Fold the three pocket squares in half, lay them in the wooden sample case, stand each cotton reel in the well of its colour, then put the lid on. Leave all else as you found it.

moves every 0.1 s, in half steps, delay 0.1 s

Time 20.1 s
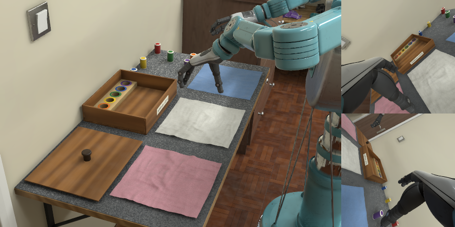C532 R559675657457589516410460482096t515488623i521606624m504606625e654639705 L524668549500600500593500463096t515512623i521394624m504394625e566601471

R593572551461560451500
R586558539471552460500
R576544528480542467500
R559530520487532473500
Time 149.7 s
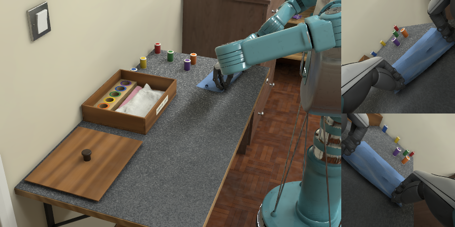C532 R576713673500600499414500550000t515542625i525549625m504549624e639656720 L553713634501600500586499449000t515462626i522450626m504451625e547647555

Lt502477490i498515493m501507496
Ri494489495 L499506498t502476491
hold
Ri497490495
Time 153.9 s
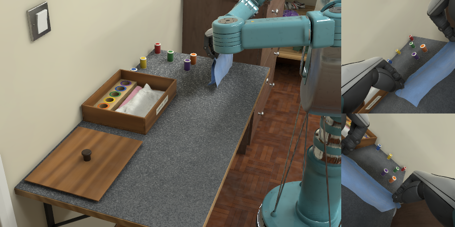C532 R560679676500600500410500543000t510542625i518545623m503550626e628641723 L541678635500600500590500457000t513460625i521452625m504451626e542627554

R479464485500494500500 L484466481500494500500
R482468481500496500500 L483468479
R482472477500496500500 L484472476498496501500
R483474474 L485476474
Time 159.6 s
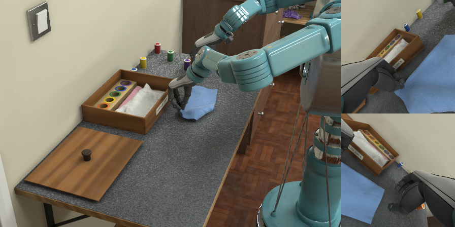C532 R532691636500600500407500537041t515519624i521574625m504574625e597647688 L510707585505600498593495463000t513460625i521452625m504451626e552635510

hold
R490504495
R477510492
R471514488497498499500
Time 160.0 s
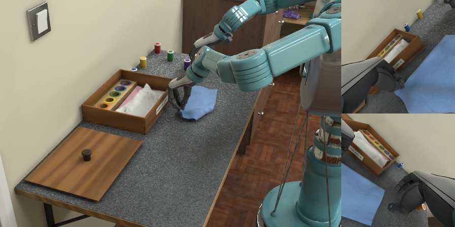C532 R530692635500600500407500537041t515519624i521574625m504574625e596647686 L510707585505600498593495463000t513460625i521452625m504451626e552635510

R470516488
R468520489499498498500
R468524489
R470528488500498500500
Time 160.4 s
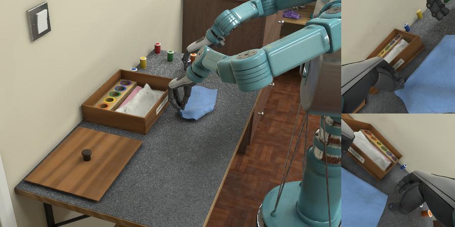C532 R523697632502600500406502535041t515519624i521574625m504574625e594647680 L510707585505600498593495463000t513460625i521452625m504451626e552635510

R474530489498498501500
R479530491
R483530494
R484532493
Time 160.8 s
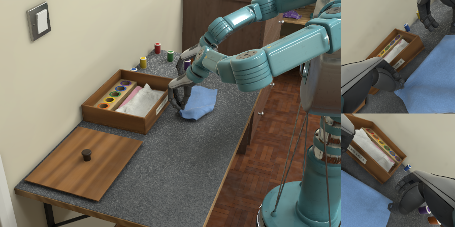C532 R518704630502600499406502534041t515519624i521574625m504574625e593649675 L510707585505600498593495463000t513460625i521452625m504451626e552635510

R490534495e497504482
R492530497e499504486
R495522498
R497514499
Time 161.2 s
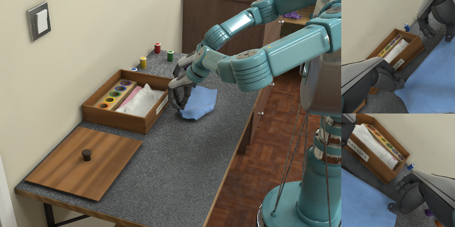C532 R517709629501600499406502534041t515519624i521574625m504574625e593651671 L510707585505600498593495463000t513460625i521452625m504451626e552635510

hold
R500500500
hold
R500502500
R500508500
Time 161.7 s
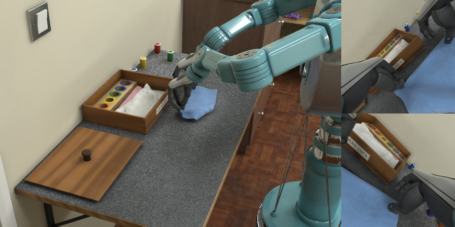C532 R517710629501600499406502535041t515519624i521574625m504574625e593651671 L510707585505600498593495463000t513460625i521452625m504451626e552635510

R500514500
R502516499
R502514499
R500508500
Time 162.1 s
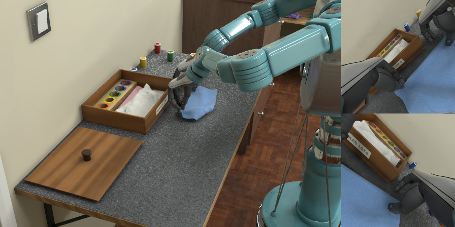C532 R517713629501600499406502535041t515519624i521574625m504574625e594652670 L510707585505600498593495463000t513460625i521452625m504451626e552635510

hold
R500502500
hold
R500504500
Rt501501500
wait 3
Rt500505500i500496500m500495500
R504504499501500504500
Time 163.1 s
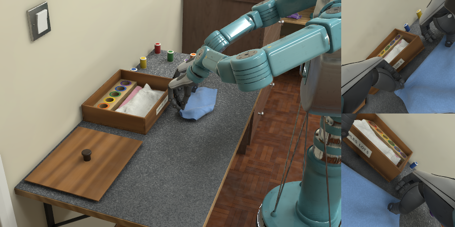C532 R517713629501600499406501534039t515519624i521574625m504574625e594653670 L510707585505600498593495463000t513460625i521452625m504451626e552635510

R506504498502500506500t500505500i500496500m500495500
R506504500t501505500i500496500m500495500
R504504500t501505500i500496500m500495500
R504506500i500496500m500495500
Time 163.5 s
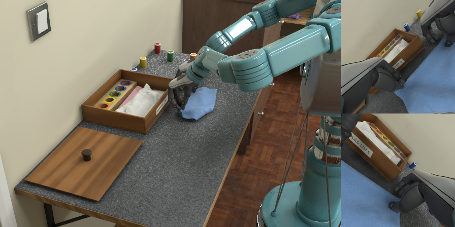C532 R518713629499600499406499534029t515524624i521568625m504567625e594653671 L510707585505600498593495463000t513460625i521452625m504451626e552635510

R504506500t500505500i500496500m500495500
R506504500t500505500i500496500m500495500
R506504500t500505500i500496500m500495500
R504504499t500505500i500496500m500495500
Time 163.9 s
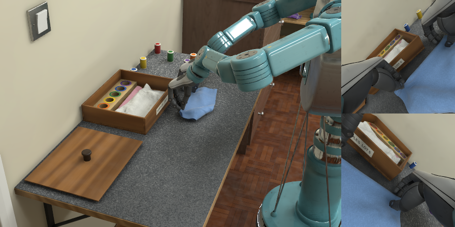C532 R519713628499600499406499534019t515528625i521563625m504561625e595654672 L510707585505600498593495463000t513460625i521452625m504451626e552635510

R504506499t500505500i500496500m500495500
R506506500t500506500i500496500m500495500
Rt501506500i500496500m500495500
Rt501506500i500495500m500494500
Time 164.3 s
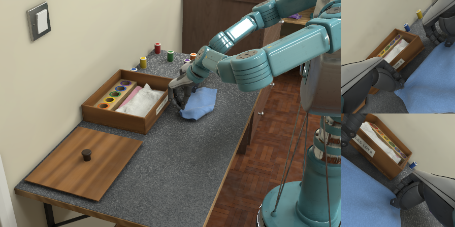C532 R520713628499600500406499534009t514532625i521559625m504555626e595654672 L510706585505600498593495463000t513460625i521452625m504451626e552635510

R501506502t501507499i500495500m500494499
Rt501504499i500495500m500494499
Rt500502499i500495500m500495500
Ri500495500
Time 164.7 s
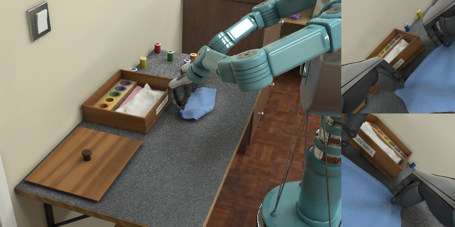C532 R520713628499600500406499534001t515535625i521553626m504549626e595654672 L510707585505600498593495463000t513460625i521452625m504451626e552635510

Ri500494499
Rt500503499i500497499m500498499
Rt501510498i499495498m500496498
Rt502517494i499492496m501494496
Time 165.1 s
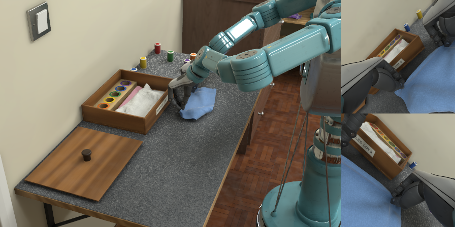C532 R520713628499600500406499534000t515535625i521549625m504548626e595654672 L510706585505600498593495463000t513460625i521452625m504451626e552635510

R501504502t502521493i499489495m501492496
Ri499489495
hold
Rm501493496
hold
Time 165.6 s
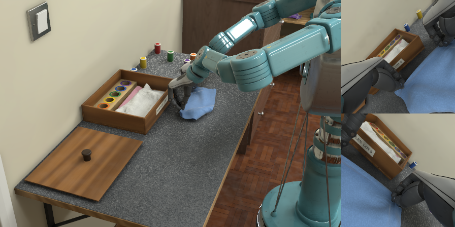C532 R520713628499600500406499534000t515540624i522547624m504547626e595654672 L510706585505600498593495463000t513460625i521452625m504451626e552635510

hold
R500498500 L499498498
R502490499 L499496498
R502482499 L500494500501500502500
R504480499 L500492500501500504500
R503478497501500497500 L498492501501500504500
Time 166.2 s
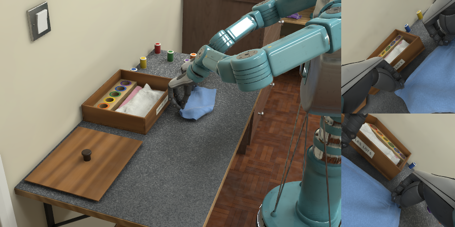C532 R520710628499600500406499534000t515540624i522547624m504547626e595653673 L510705585503600499593497463000t513460625i521452625m504451626e552635509

R501476497 L498492501501500504500
R501474497 L498492501
R502478499 L499492498501502502500
R503482497 L500494500501502502500
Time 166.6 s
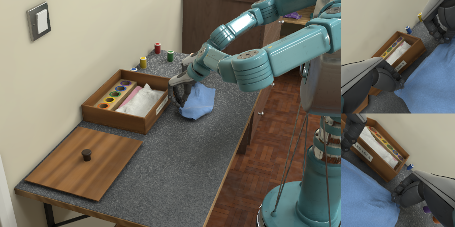C532 R521705627500600500406500534000t515540624i522547624m504547626e594651673 L509703585501600500593499463000t513460625i521452625m504451626e552634508

R501486497 L500494500501500502500
R500490500
R500496500
hold
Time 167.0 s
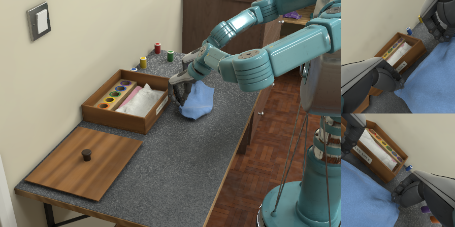C532 R521703627500600500406500534000t515540624i522547624m504547626e593650674 L509703585501600500593499463000t513460625i521452625m504451626e553634508

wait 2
R504492499 L502494499
R507486497 L504486499501500502500
R509480496500502500500 L506480498
R510480498 L506478500e500484494
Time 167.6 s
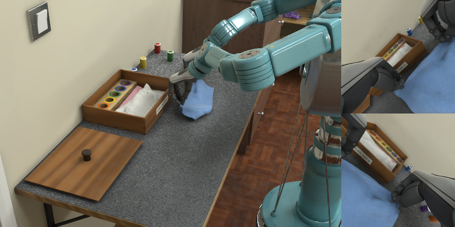C532 R523700626500600500406500535000t515540624i522547624m504547626e593650674 L510700585500600500593500463000t513460625i521452625m504451626e553633507

R510478498499502498500 L506476500
R513476499 L507474502
R513474499e497486508 L507474502
R513474499500502500500e495484510 L510472503
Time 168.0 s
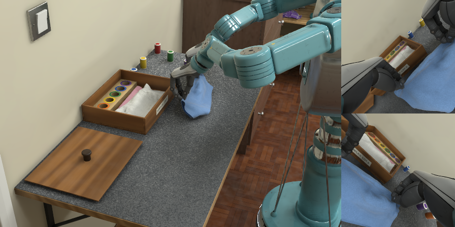C532 R525696626500600500407500536000t515540624i522547624m504547626e593648676 L511695585500600500593500463000t513460625i521452625m504451626e553630506

R513472501 L510472503
R516472502 L510472505
R515470505 L509470505
R513470506502502499500 L509470507
